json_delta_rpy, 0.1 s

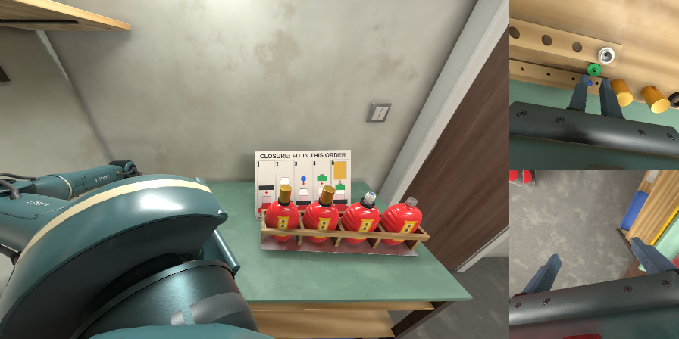R 377 -298 344, 0 0 -100, 0 100 0, 110. L -18 712 80, 0 0 -100, 85 -53 0, 19. Base. Head 56 32. Camera 79 74 591, 47 70 -54, 83 -56 0

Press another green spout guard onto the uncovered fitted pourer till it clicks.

{}
